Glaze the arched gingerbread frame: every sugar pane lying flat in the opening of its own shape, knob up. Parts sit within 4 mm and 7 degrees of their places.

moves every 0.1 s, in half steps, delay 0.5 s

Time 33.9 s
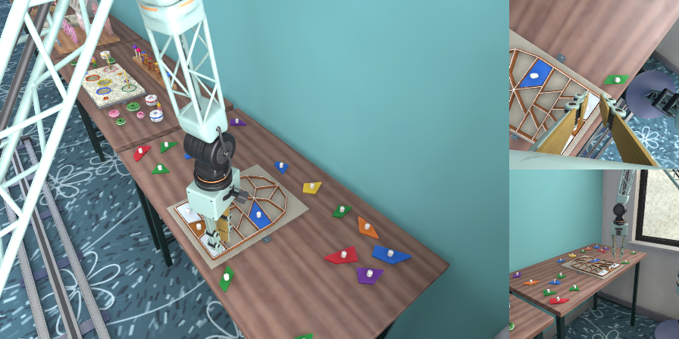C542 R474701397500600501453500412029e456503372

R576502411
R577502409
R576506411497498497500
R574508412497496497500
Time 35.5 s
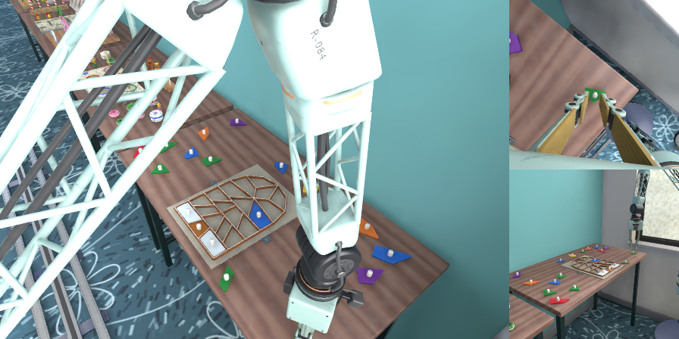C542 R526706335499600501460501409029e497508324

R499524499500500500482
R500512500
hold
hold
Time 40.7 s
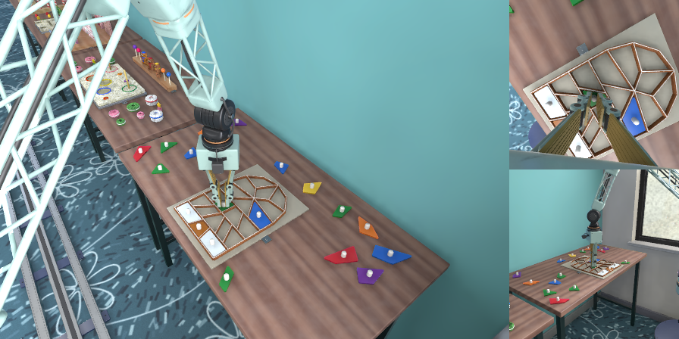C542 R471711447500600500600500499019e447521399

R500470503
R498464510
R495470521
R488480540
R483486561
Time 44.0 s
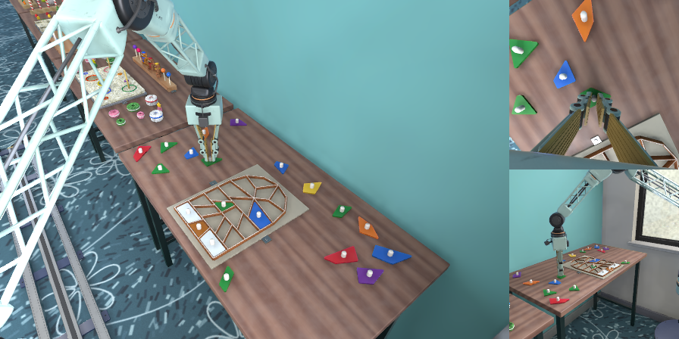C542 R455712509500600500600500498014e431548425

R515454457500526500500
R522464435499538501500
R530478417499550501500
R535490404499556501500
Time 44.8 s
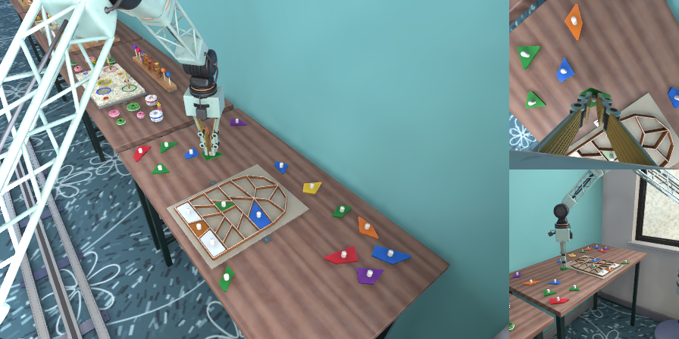C542 R457699501500600501598500481013e431535417

R538502399496562501500
R535504396496562501500
R535506399496560501500
R537510400496560501500
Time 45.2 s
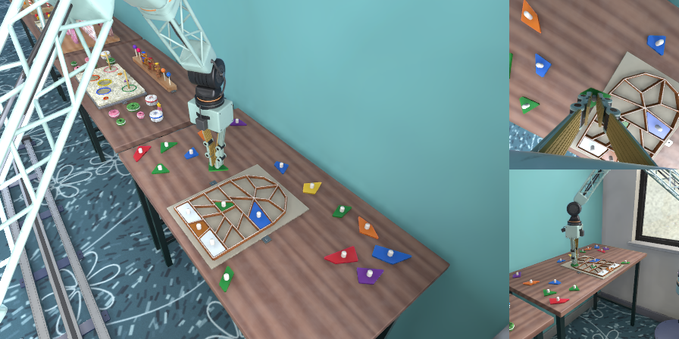C542 R464698481500600502582501442013e437524407

R533514408496556498500
R528516421496548498500
R519516443497534500500
R513514464496522501500
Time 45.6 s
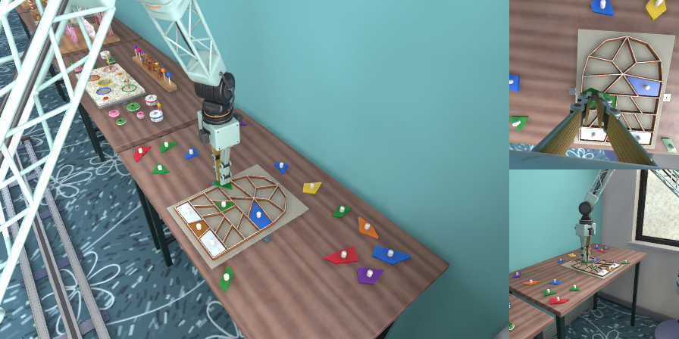C542 R472698459500600502548502412013e443517397

R507508483
R502502496496504498500
R500500500
hold
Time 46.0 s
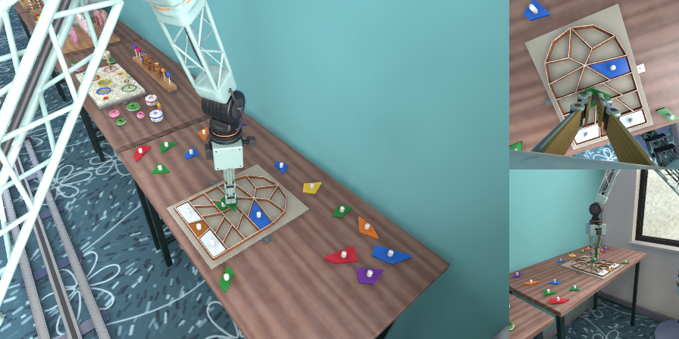C542 R478701440500600502510502400013e450513389

R500504500
R500516500
R500530500
R500534500
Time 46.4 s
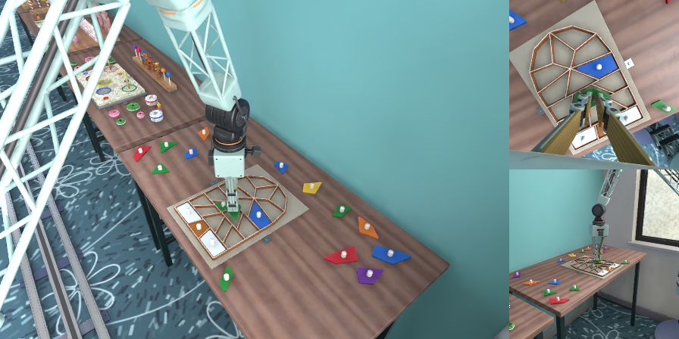C542 R480703435500600500499500400013e452513388

R500526500
R500520500
R500516500500500500516
hold
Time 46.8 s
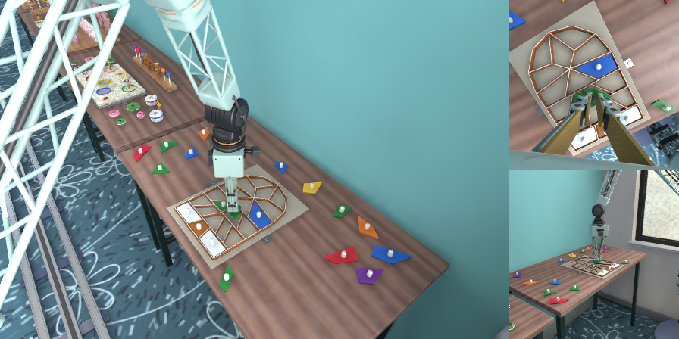C542 R480704435500600500499500400013e452514389

R500500500
hold
hold
hold
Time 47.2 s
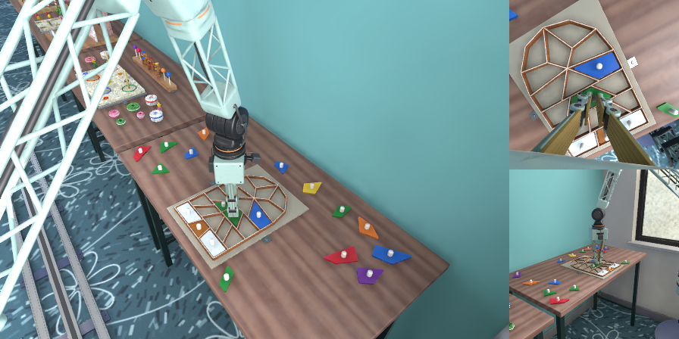C542 R480710435500600500499500400013e454518393

R500498500
R500484500
R501470501
R505464509
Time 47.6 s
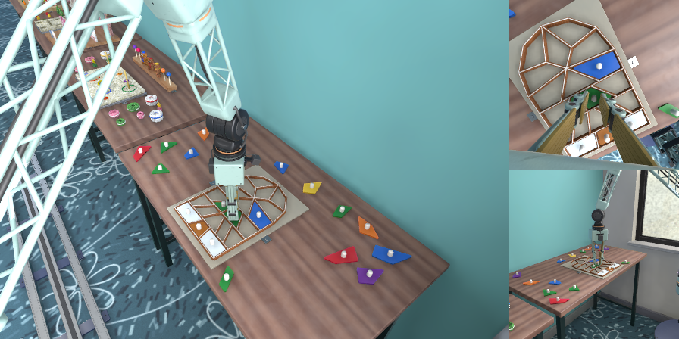C542 R480711435500600500499500400029e455519393

R512468519
R525476537
R538482554
R550492573
R556496584
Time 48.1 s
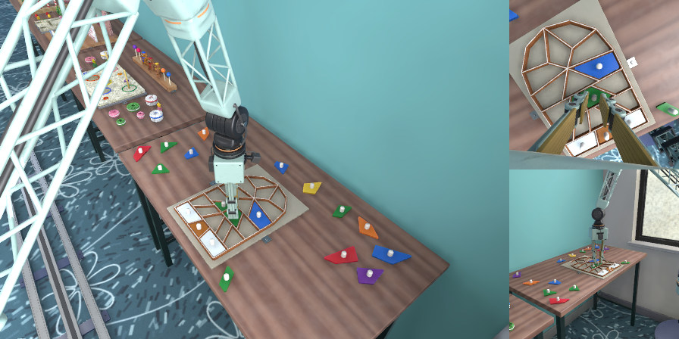C542 R480708435500600500499500400029e453517392

R560498588
R560500588
R560502588504502499500
R560504588
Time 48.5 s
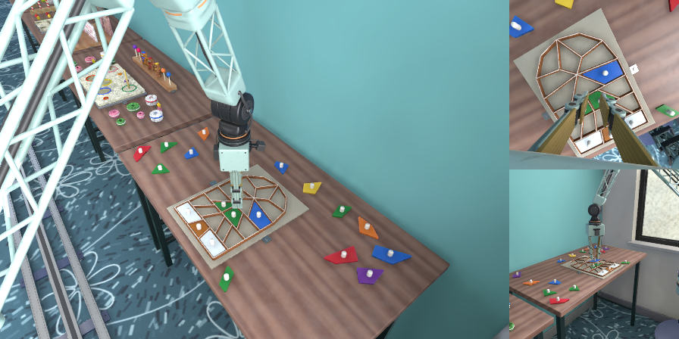C542 R484702441500600500499500400029e454516391

R560504588
R559506590
R560510588
R560512588
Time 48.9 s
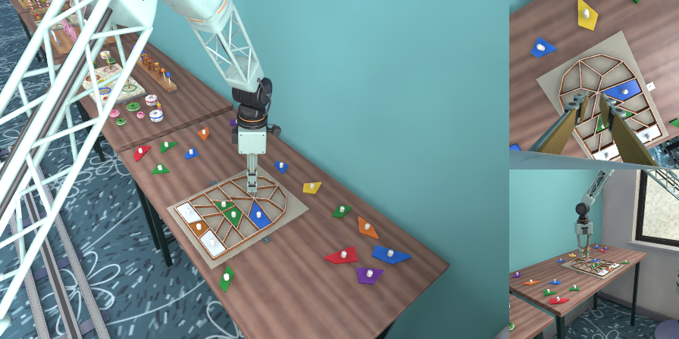C542 R495701458499600498499498400029e458526397

R557516581
R547518571
R535518551
R522514534
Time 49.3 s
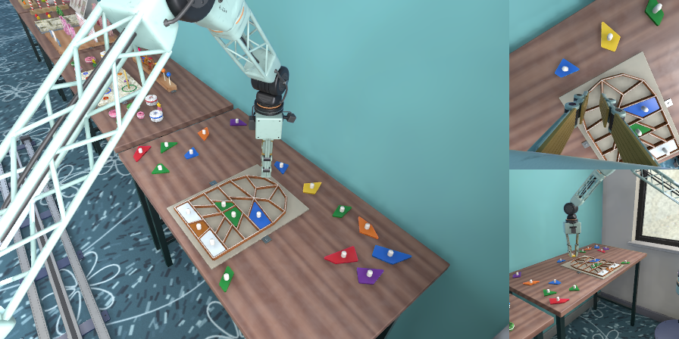C542 R508701476498600498498498400029e464539405

R509510516
hold
hold
R500498500
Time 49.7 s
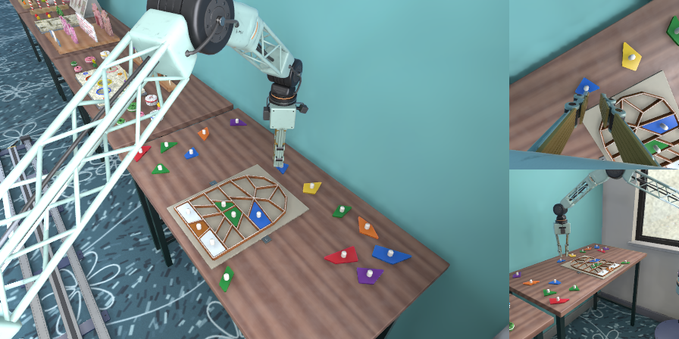C542 R521704494498600498498498400029e470555412

R500502500
R503516500
R503528500
R503532500
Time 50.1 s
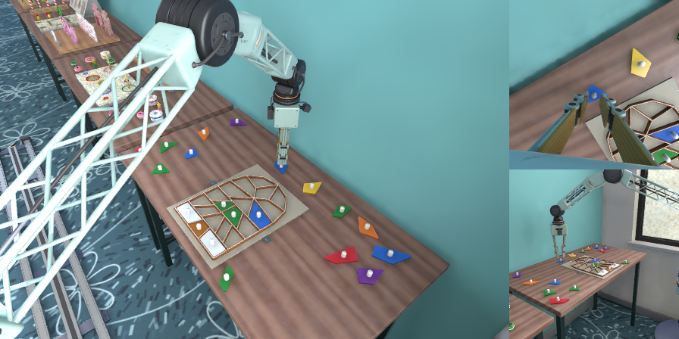C542 R524706499499600499498499400030e471560414

R500524500
R500512500
hold
hold
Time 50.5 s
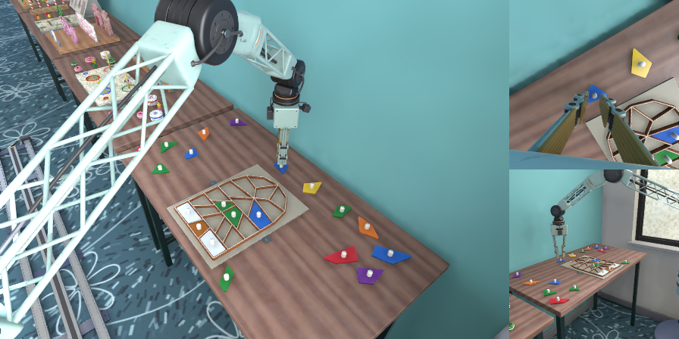C542 R524707499500600500498500400029e471560414

R500500500500500500482
hold
hold
hold
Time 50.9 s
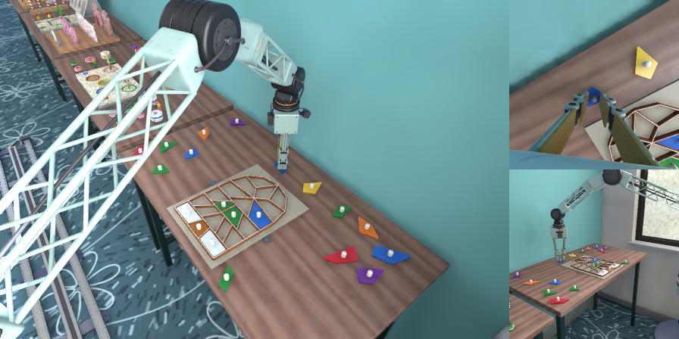C542 R524712499500600500498500400029e472563415

hold
hold
R500496500
R500480500
R497462500
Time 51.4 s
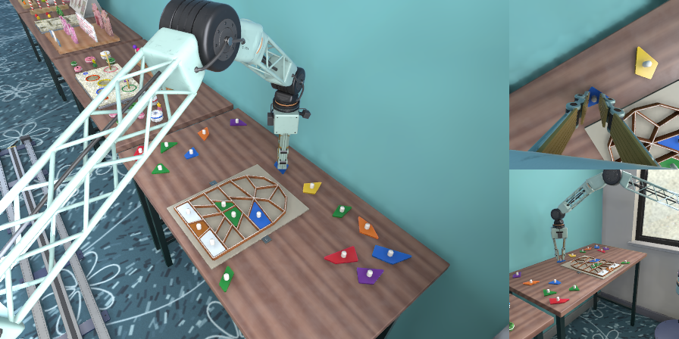C542 R524712499500600500498500400019e472564415

R490448495500498500500
R482446489500494500500
R465454475500484500500
R447464465500476500500
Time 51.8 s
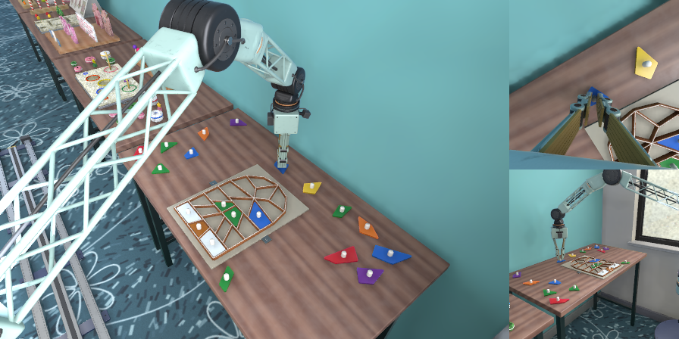C542 R524712499500600500498500400013e472563415

R428478452497470500500
R419488446497466500500
R411496443499462501500
R411498443497462503500
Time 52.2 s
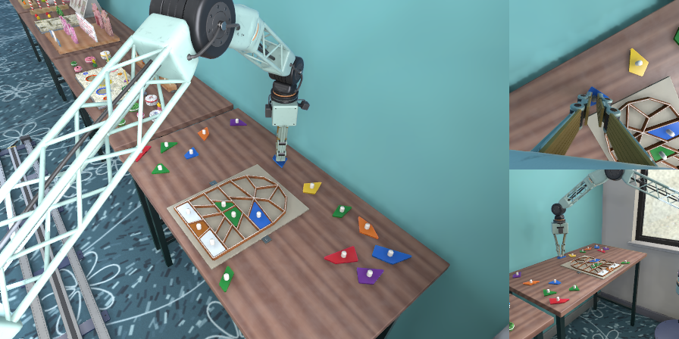C542 R522702497500600501501501400013e469556412

R414500443497462503500
R414500443496462501500
R413500441496462501500
R412500444496462504500
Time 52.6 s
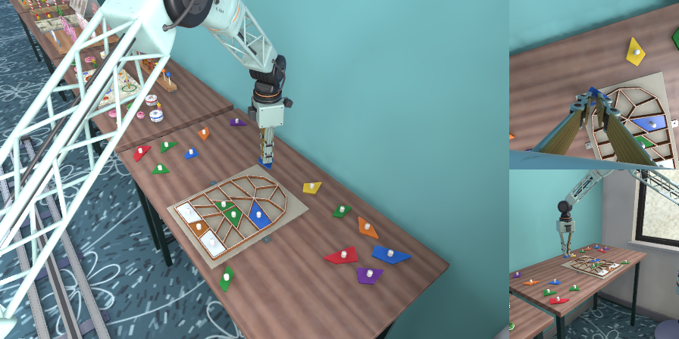C542 R506698488501600501524501403013e461540408

R412502444496462504500
R414504443496464504500
R413506441497464503500
R415510444497462503500
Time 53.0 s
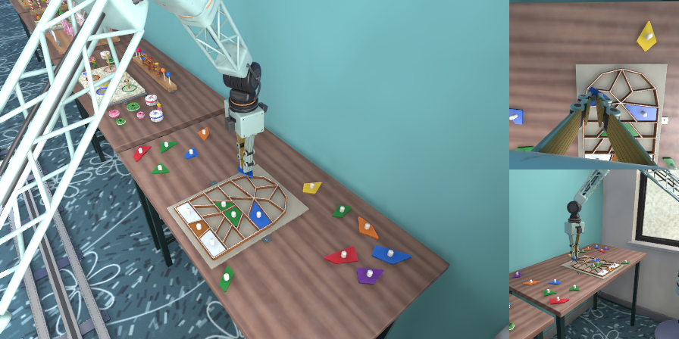C542 R488698476502600502549501413013e451528403

R422514449497466503500
R433516455496472501500
R452516468497478503500
R469514480497486503500
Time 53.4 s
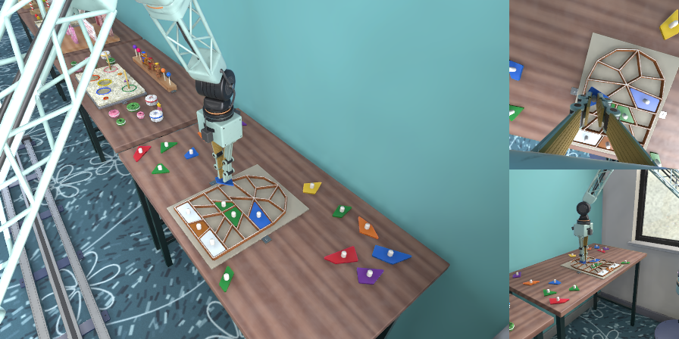C542 R470698464501600501571500429013e442519400

R486510491497494503500
hold
hold
hold
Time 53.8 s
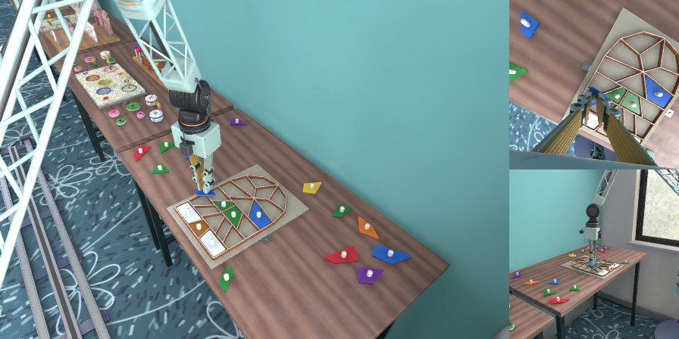C542 R454701454502600501585499448013e433514398

R501516501499500501500
R501530501
R501538501
R500528500
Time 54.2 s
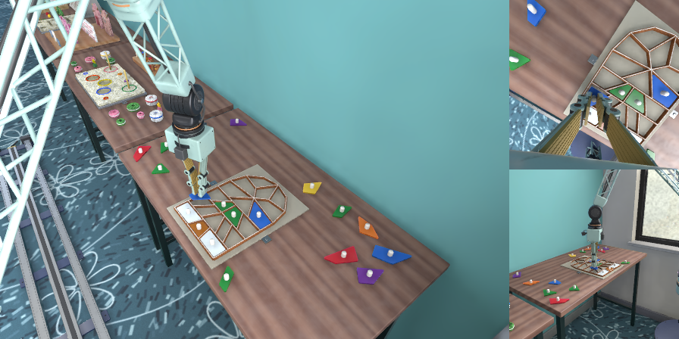C542 R451703452501600500588500452013e432514399

R500520500
R500514500501500499516
R499506499
hold
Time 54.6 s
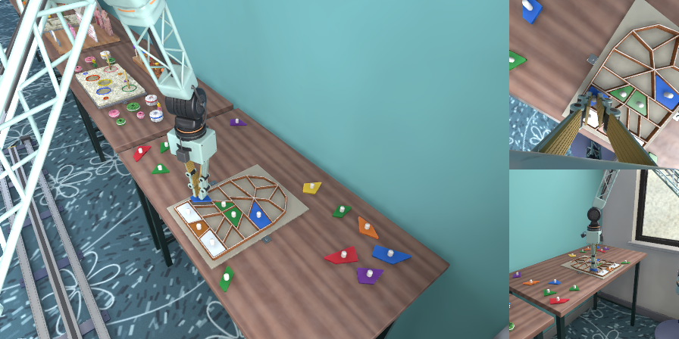C542 R452707453500600499588500452013e433517401

R500500500
R500498500
R500486500
R499470501
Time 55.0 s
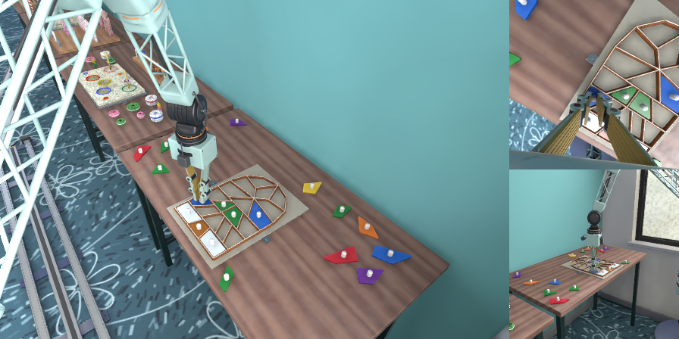C542 R452711453500600500588500452020e434520404

R494464508
R486470515
R470482530499500501500
R454488544
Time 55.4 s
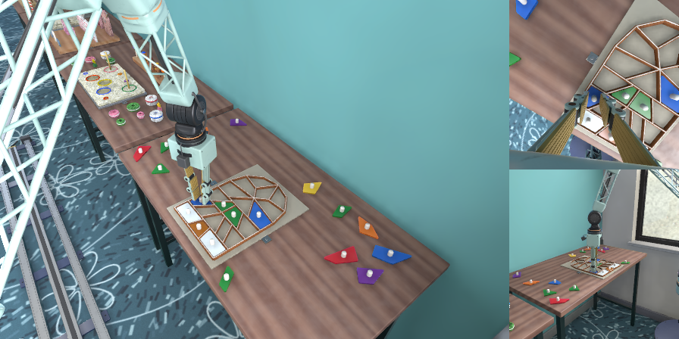C542 R452711452501600500588500452030e434520404

R439492558
R433494566500502500500
R428498570
R428502570501502501500
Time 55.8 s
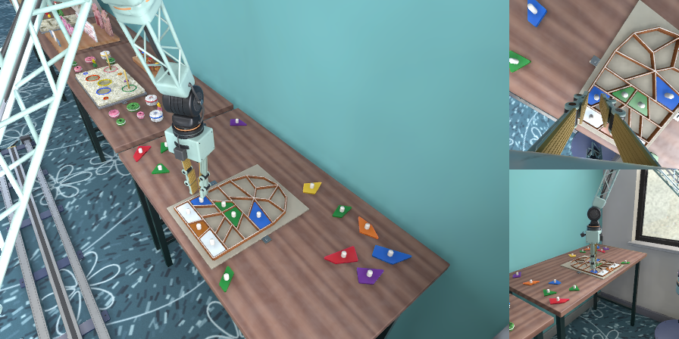C542 R450704455501600500588500452030e431516401

R428502570
R428502570503502503500
R425506570
R428510570504504502500
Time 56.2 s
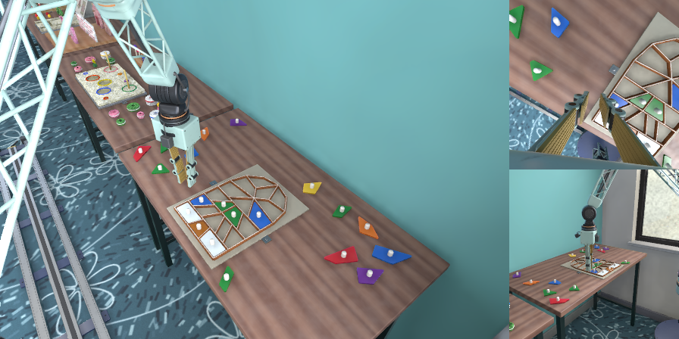C542 R437702467501600499587499451029e422518405

R436512563
R445512555
R460512539
R475512526
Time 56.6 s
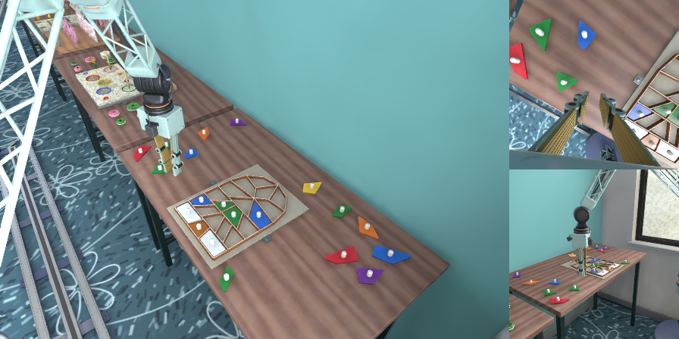C542 R422703482500600499586499450030e412523412

R489508512
hold
R500498500501500501500
hold
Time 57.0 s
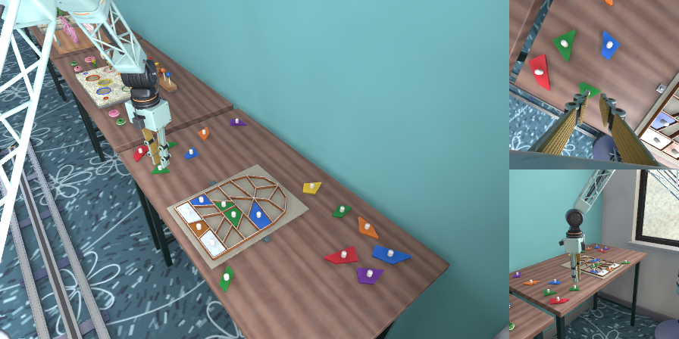C542 R411705493501600499586499448030e403530418

R500500500
R500504500
R501516501
R501528501
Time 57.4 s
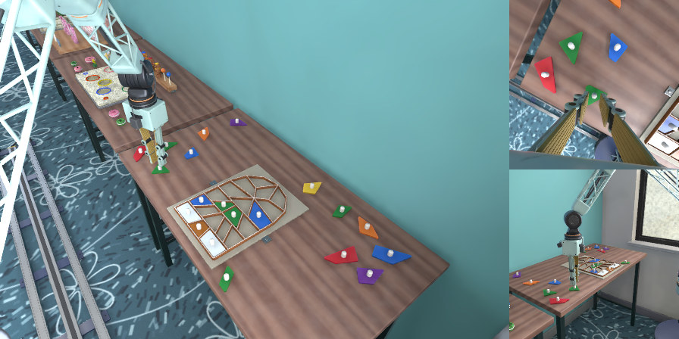C542 R407706497500600500586500449029e401532420

R501530501
R500524500
R500512500
hold
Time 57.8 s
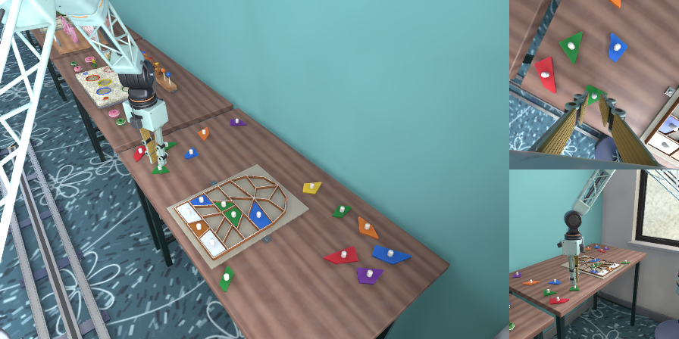C542 R407707497500600500586500449029e401532420

hold
R500500500500500500482
hold
hold
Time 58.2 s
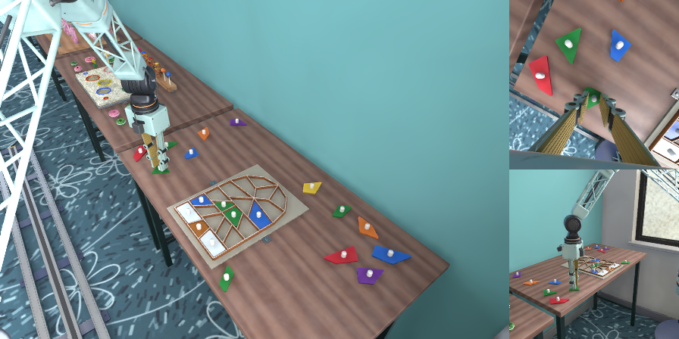C542 R407712497500600500586500448030e402536423

hold
hold
hold
R500496500
R500480500
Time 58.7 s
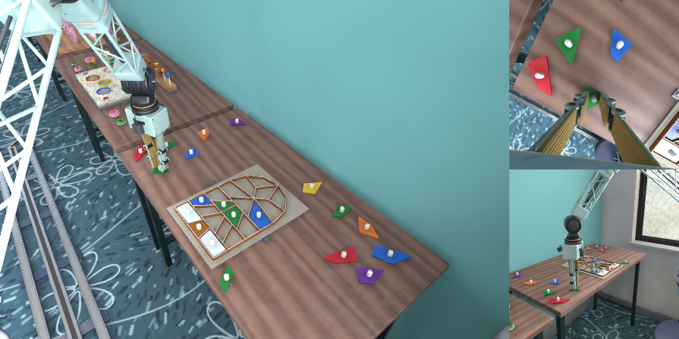C542 R407712497500600500586500449025e402536423

R501462499500502500500
R506450492500504500500
R515448484500506500500
R529454469500514500500
R544464450500522500500
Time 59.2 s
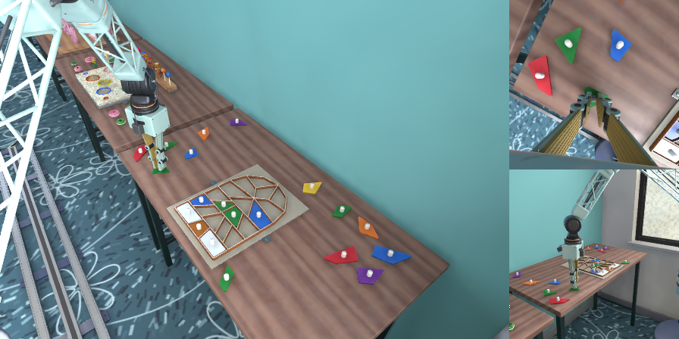C542 R407712497500600500586500448013e402536423

R556480434499530501500
R565490423497534500500
R569494422497536500500
R569498422497536500500
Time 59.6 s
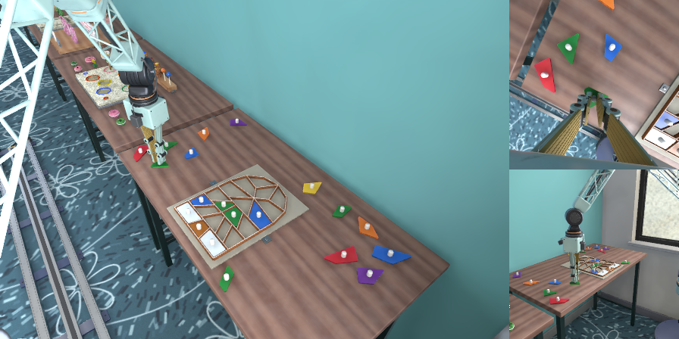C542 R409702495500600501584500445013e402529418

R569500422497536500500
R570502419496536498500
R571500420496536498500
R571500420496536498500
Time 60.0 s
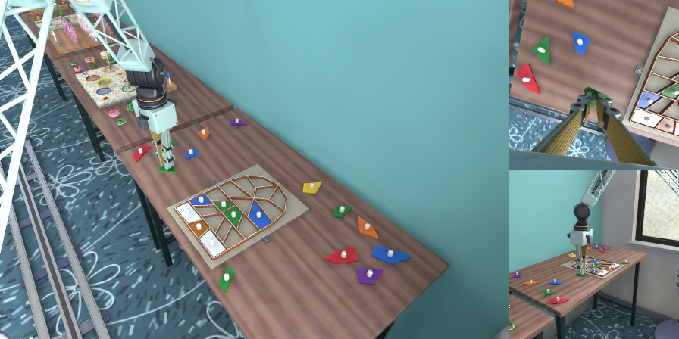C542 R421698480500600501570501428013e409520410

R569502422497536500500
R568504420497536500500
R570506419496536498500
R569512422496536498500
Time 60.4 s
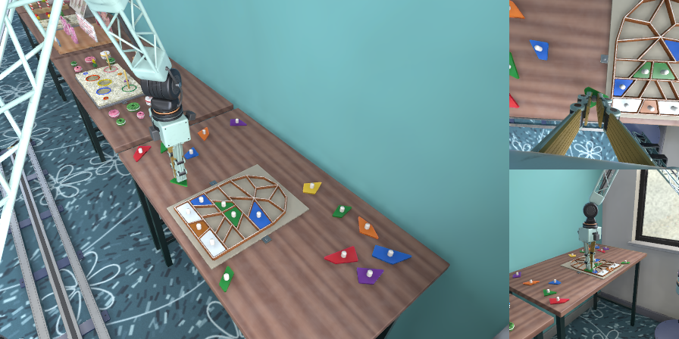C542 R435698464500600501549501413013e419514403

R562516428496534498500
R554516438497528497500
R538516455497520497500
R524514473497512497500
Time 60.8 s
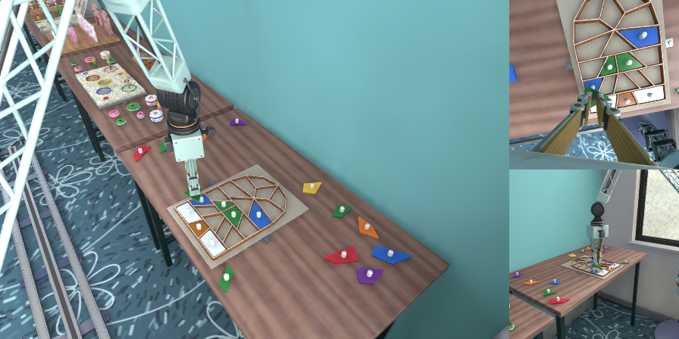C542 R450698447499600501524502403013e430510395

R511508488497506497500
hold
R500500500499500499500
hold
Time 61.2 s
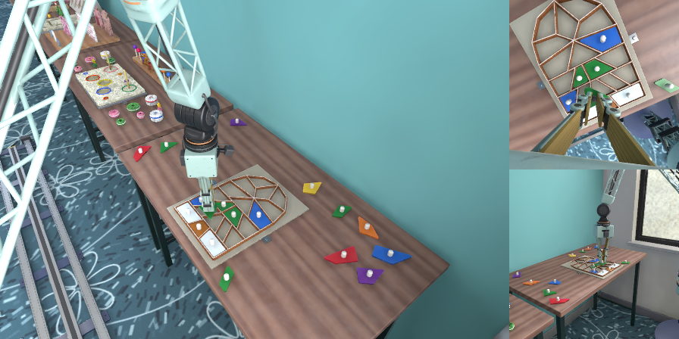C542 R462701433499600501502501400013e441509389

hold
R500516500
R503530500
R503536500
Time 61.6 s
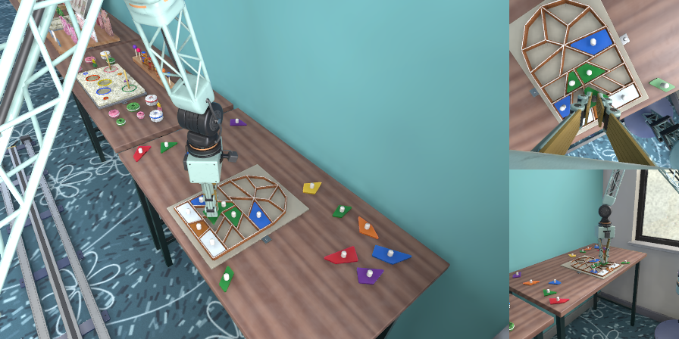C542 R464703430500600501497501400013e443509389

R500526500
R500520500
R500516500500500500516
hold
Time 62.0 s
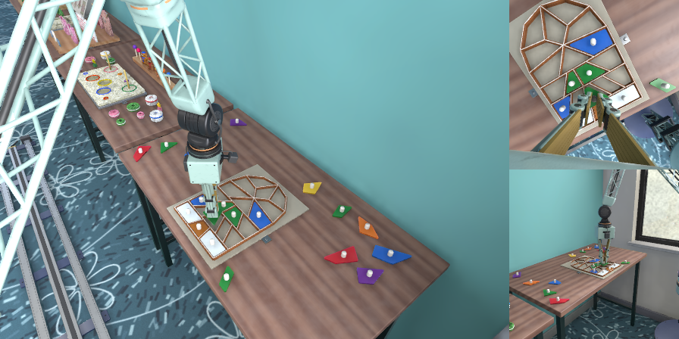C542 R464705430500600500497500400013e443510390

hold
hold
R500498500
R500484500
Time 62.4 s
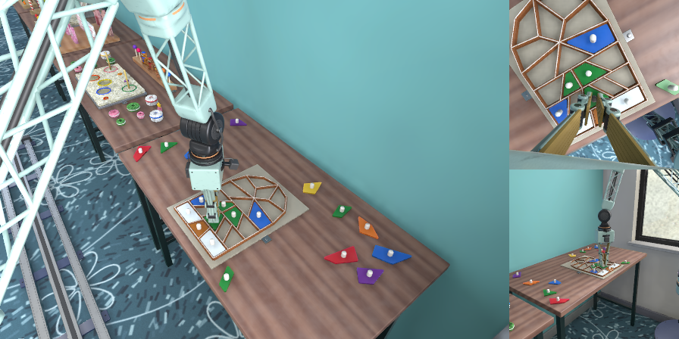C542 R465710430500600500497500400013e446515394

R501470501
R510462505
R521468511
R543476521
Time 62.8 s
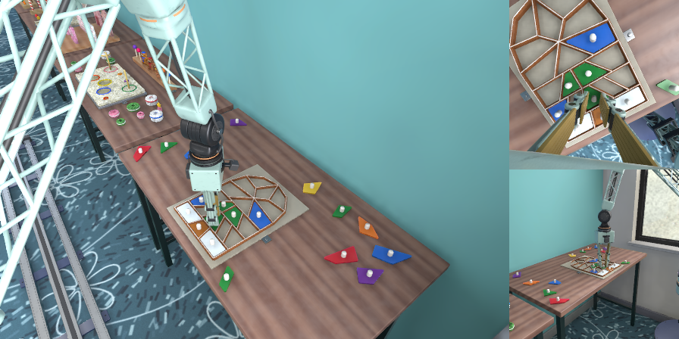C542 R464711430500600500497500400030e446515394

R564482529
R586490539
R595494546
R601498549
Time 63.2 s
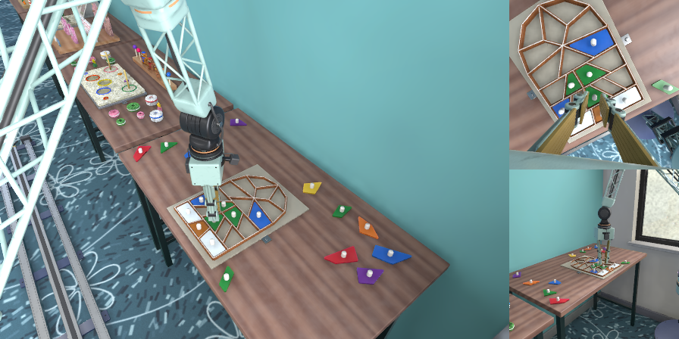C542 R466705431500600500497500400029e445512391

R604500549
R604500549
R602502548
R602502548
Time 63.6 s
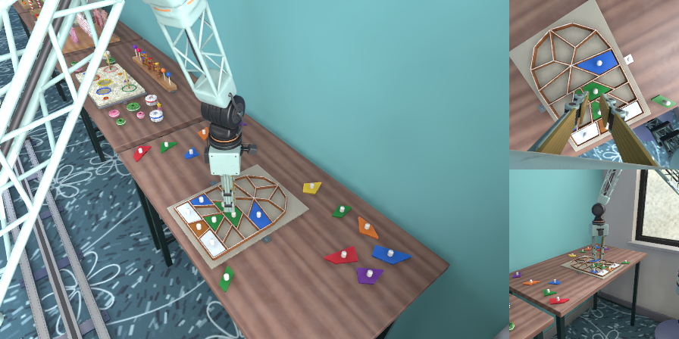C542 R480701437499600500497500400029e450512389

R602502548
R602504551
R602506551
R604510549
